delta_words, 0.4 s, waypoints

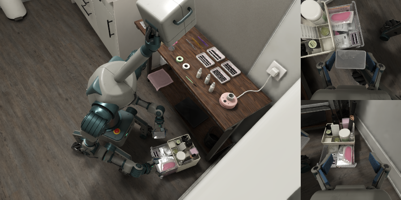R 123 1465 428, 76 57 31, 37 0 -93, 96. L 117 1515 667, 4 87 -49, -99 -2 -11, 84. Base. Camera 1772, 3 84 55, 100 -3 0

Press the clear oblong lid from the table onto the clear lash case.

R right 3 down 5 near 1 tipaway 0 L right 3 down 5 near 2 tipright 1 close 5
